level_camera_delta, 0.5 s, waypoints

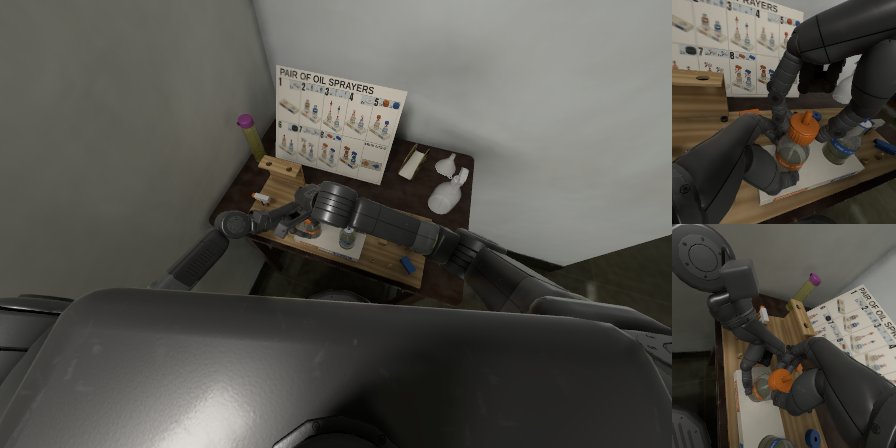R -71 541 287, 0 100 0, -52 0 85, 29, tips 14 25 124, 24 68 125, 6 69 125, -10 42 56, -22 41 51. L -75 616 291, 71 67 -24, -32 0 -95, 40, tips 15 -18 125, 24 -73 126, 7 -73 126, -10 -43 56, -22 -42 51. Base. Head 4 64. Camera 1427, 0 90 44, 100 0 0

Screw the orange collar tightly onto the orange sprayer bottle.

R498500500501580499486t500501500i500499500m500499500r500500500l500500500 L500500500500500500486t504458485i497524493m498523491r500500500l500500500 B500500500
